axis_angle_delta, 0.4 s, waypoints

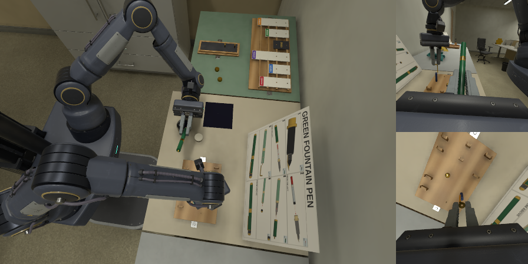R 570 -76 114, 0 5 -100, 82 57 3, 13. L 452 130 166, 0 -100 1, -100 0 0, 13. Base. Camera 575 -185 895, -9 40 -91, 99 14 -4

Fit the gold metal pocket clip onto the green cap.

right position: -2.9 1.6 6.6; rotation: 0.70 0.15 -0.69 24.5; gripper: 1.1
left position: 0.0 0.0 0.0; gripper: 0.8
base: 0.0 0.0 0.0
